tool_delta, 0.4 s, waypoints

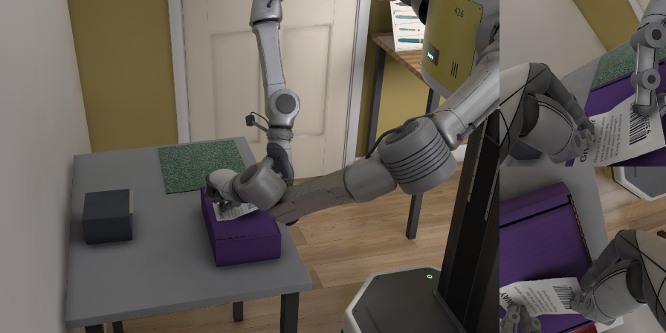R 16 804 1191, -51 37 -78, 49 87 9, 0, tips 18 44 134, 19 56 135, 7 48 68, -12 47 60. L -69 814 1170, -20 94 28, 56 35 -75, 0, tips 18 -44 132, 20 -55 135, 7 -48 73, -11 -45 64. Base. Camera 898, 0 52 86, 100 0 0

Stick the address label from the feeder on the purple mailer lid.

R501499499t500499500i500501500m500500501r500500500 L501501502500500499500t499501500i499498500m500499496r500498497 B500500500
